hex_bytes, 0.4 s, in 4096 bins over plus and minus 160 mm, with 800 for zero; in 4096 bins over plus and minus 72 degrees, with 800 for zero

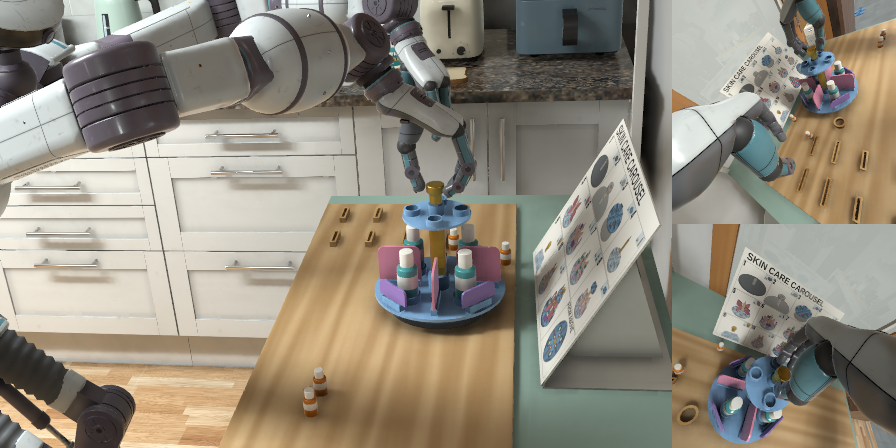R 112 590 1386, -1 100 -1, 94 1 -35, 32, tips 20 31 153, 34 83 154, 9 83 154. L 123 604 1686, 0 100 0, -58 1 82, 19, tips 22 -30 153, 23 -86 155, 9 -54 93. Base. Camera 821, -4 42 90, 100 8 0

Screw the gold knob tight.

8017F48008057FB409BAB80E80780080080F800800800800800800800800800800D5F800800800800800800800800800800800800
